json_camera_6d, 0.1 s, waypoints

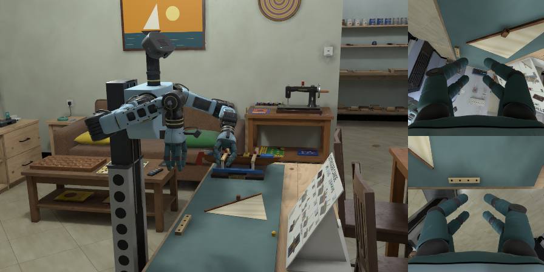R -95 99 1449, 2 97 23, -21 23 -95, 26, tips 19 -21 131, 19 21 131, -19 21 131, -19 -21 131. L 85 104 1814, -14 82 -55, 98 18 2, 26, tips 18 21 131, 19 -21 131, -19 -21 131, -19 21 131. Base. Camera 687, -2 -97 -23
{"right": {"position": [-0.095, 0.099, 1.449], "rotation": [0.978, 0.025, -0.206, -0.206, 0.230, -0.951], "gripper": 0.026, "thumb": [0.019, -0.021, 0.131], "index": [0.019, 0.021, 0.131], "middle": [-0.019, 0.021, 0.131], "ring": [-0.019, -0.021, 0.131]}, "left": {"position": [0.085, 0.104, 1.814], "rotation": [-0.113, 0.541, 0.833, 0.983, 0.181, 0.016], "gripper": 0.026, "thumb": [0.018, 0.021, 0.131], "index": [0.019, -0.021, 0.131], "middle": [-0.019, -0.021, 0.131], "ring": [-0.019, 0.021, 0.131]}, "base": [0.000, 0.000, 0.000]}

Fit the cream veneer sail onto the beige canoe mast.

{"right": {"position": [-0.095, 0.099, 1.449], "rotation": [0.978, 0.025, -0.206, -0.206, 0.231, -0.951], "gripper": 0.026, "thumb": [0.019, -0.021, 0.131], "index": [0.019, 0.021, 0.131], "middle": [-0.019, 0.021, 0.131], "ring": [-0.019, -0.022, 0.131]}, "left": {"position": [0.140, 0.166, 1.782], "rotation": [0.091, 0.565, 0.820, 0.987, 0.056, -0.148], "gripper": 0.026, "thumb": [0.018, 0.021, 0.131], "index": [0.019, -0.021, 0.131], "middle": [-0.019, -0.021, 0.131], "ring": [-0.019, 0.021, 0.131]}, "base": [0.000, 0.000, 0.000]}
